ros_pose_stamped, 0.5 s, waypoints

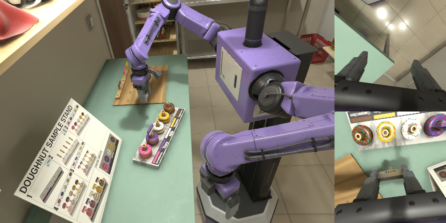R 481 -110 167, 0 0 -100, 46 89 0, 49. L 334 440 171, 0 0 -100, -34 94 0, 94. Base. Camera 472 741 780, -7 -76 -65, -98 18 -10
right_pose: {position: {x: 0.4808, y: -0.1100, z: 0.1672}, orientation: {x: -0.236, y: -0.972, z: 0.001, w: 0.001}}
right_gripper: {position: 0.0491}
left_pose: {position: {x: 0.3341, y: 0.4399, z: 0.1709}, orientation: {x: 0.174, y: -0.985, z: -0.002, w: 0.001}}
left_gripper: {position: 0.0940}
base: {forward: 0.0000, left: 0.0000, turn_left: 0.000}

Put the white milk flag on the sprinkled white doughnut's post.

right_pose: {position: {x: 0.4518, y: -0.0132, z: 0.1452}, orientation: {x: -0.263, y: -0.965, z: -0.001, w: 0.001}}
right_gripper: {position: 0.0413}
left_pose: {position: {x: 0.3349, y: 0.4393, z: 0.1701}, orientation: {x: 0.171, y: -0.985, z: 0.001, w: 0.001}}
base: {forward: 0.0002, left: 0.0001, turn_left: 0.001}
